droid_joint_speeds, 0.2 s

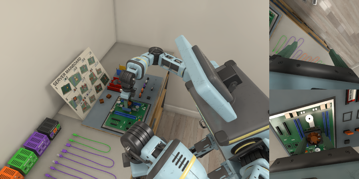R joints 118 61 -83 111 -89 95 80, 479 -311 85, 1 0 -100, -49 -87 0, 50. L joints 155 33 -102 83 119 -101 50, 526 199 300, 0 0 -100, 0 100 0, 110. Torso joints 376. Base. Camera 585 462 947, -14 -71 -69, -98 18 0

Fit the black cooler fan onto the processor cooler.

[0.00, 0.00, 0.00, 0.00, 0.00, 0.00, 0.00, 0.42, 0.00, 0.00, 0.00, 0.00, 0.00, 0.00, 0.00, 0.00, 0.000, 0.000, 0.000, 0.00]
